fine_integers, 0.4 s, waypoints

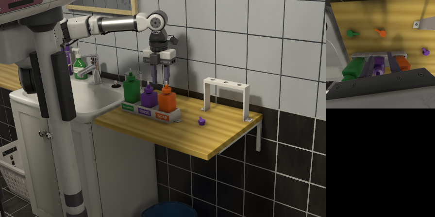R 680 -161 829, 0 0 -100, -4 -100 0, 38. Base. Camera -685 -855 1363, 82 42 -39, 43 -90 -5
67963,-16101,82861,-31388,569,-3,3815,0,0,0

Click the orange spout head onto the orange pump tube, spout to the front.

72895,-18359,76698,-30860,-5609,-48,3815,-14,3,0
